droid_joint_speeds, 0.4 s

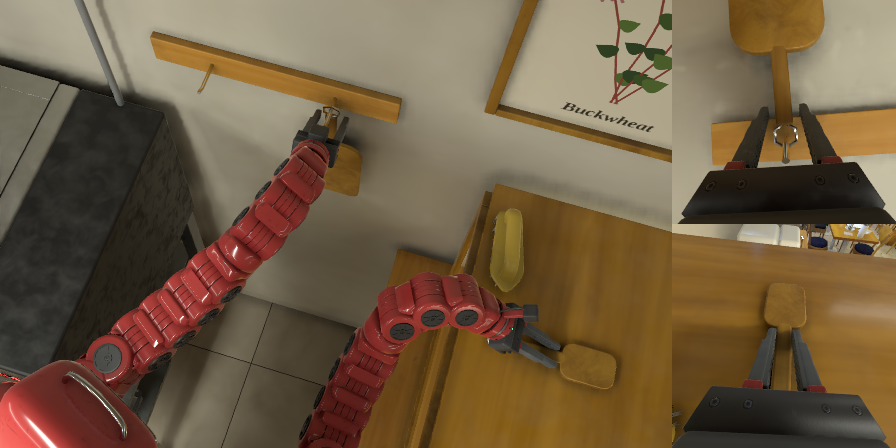R joints 53 24 -24 17 -73 -35 -148, 550 -640 1385, 0 -81 -58, -100 0 0, 23. L joints -21 34 -7 6 -30 -24 32, 857 -125 1460, 87 0 -50, 0 100 0, 44. Torso joints 885. Camera 65 -344 2834, 39 10 -92, 29 -96 2

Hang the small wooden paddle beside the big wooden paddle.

[0.02, 0.04, 0.01, -0.02, 0.09, -0.03, 0.02, 1.00, 0.05, -0.09, -0.08, 0.15, -0.07, -0.11, -0.12, 0.44, 0.000]
